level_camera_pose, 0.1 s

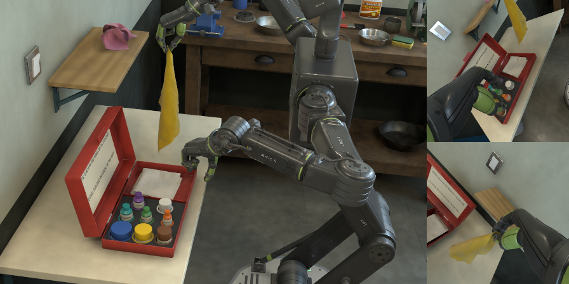R -105 746 1729, -14 99 -2, -97 -15 -17, 0, tips 17 45 122, 23 57 125, 6 53 124, -10 43 56, -22 42 51. L 6 912 1296, -7 100 6, 71 10 -70, 40, tips 15 -19 124, 24 -74 125, 6 -75 125, -10 -40 66, -22 -39 60. Base. Camera 1965, 3 53 85, 100 -5 0
R474686682486599498403485483000t500500500i500500500m500500500r500500500l500500500 L502728574493600506571510430040t500500500i500500500m500500500r500500500l500500500 B500500500

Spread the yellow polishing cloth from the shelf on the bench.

Rt501514494i499490497m499493496l501499500 Li500501500m500501500
